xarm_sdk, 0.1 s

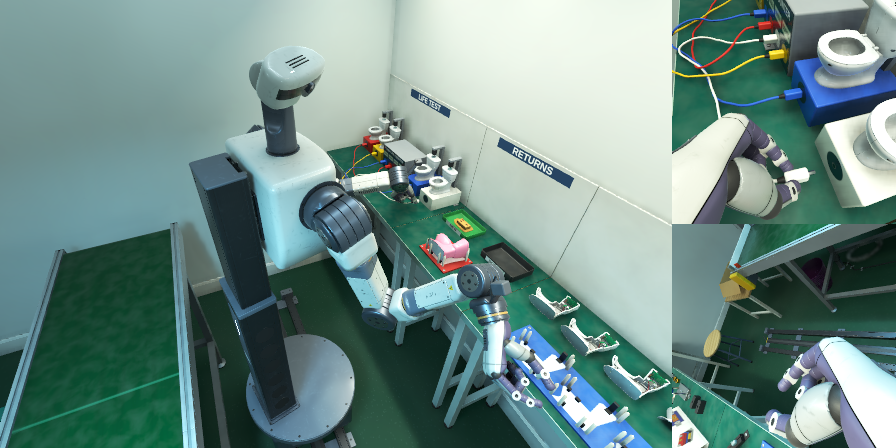R 213 -652 251, 27 -92 -28, -88 -12 -45, 12, tips 15 28 124, 15 66 125, 6 43 74, -10 41 66, -22 39 59. L 663 134 41, 52 -32 -79, -18 -95 26, 2, tips 16 -34 124, 16 -57 125, 7 -45 62, -10 -43 56, -22 -42 51. Base. Camera -254 -710 894, 42 66 -63, 84 -55 -2
right.set_servo_cartesian([212.5, -652.0, 250.7, -121.8, -57.7, -136.0])
right.set_gripper_position(103)
right.move_thumb(14.6, 28.0, 124.3)
right.move_index(15.0, 66.3, 125.4)
right.move_middle(6.4, 43.0, 73.6)
right.move_ring(-10.2, 40.7, 65.7)
right.move_little(-21.6, 39.3, 59.5)
left.set_servo_cartesian([662.8, 134.1, 41.3, 161.9, -33.5, -0.5])
left.set_gripper_position(17)
left.move_thumb(15.8, -34.0, 123.8)
left.move_index(16.5, -56.9, 125.0)
left.move_middle(6.7, -44.9, 62.2)
left.move_ring(-10.1, -43.4, 55.8)
left.move_little(-22.2, -42.0, 50.9)
base.move(0.0, 0.0, 0.0)

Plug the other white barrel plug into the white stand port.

right.set_servo_cartesian([212.5, -652.1, 250.6, -121.8, -57.7, -136.0])
right.set_gripper_position(106)
right.move_thumb(14.8, 28.0, 124.3)
right.move_index(14.9, 65.9, 125.3)
right.move_middle(6.3, 43.2, 73.9)
right.move_ring(-10.2, 40.7, 65.1)
right.move_little(-20.8, 38.8, 59.6)
left.set_servo_cartesian([662.8, 133.5, 41.3, 161.9, -33.5, -0.6])
left.set_gripper_position(0)
left.move_thumb(18.1, -44.3, 120.7)
left.move_index(18.1, -46.1, 120.9)
left.move_middle(6.7, -44.9, 62.1)
left.move_ring(-10.0, -42.9, 55.8)
left.move_little(-21.6, -41.6, 50.9)
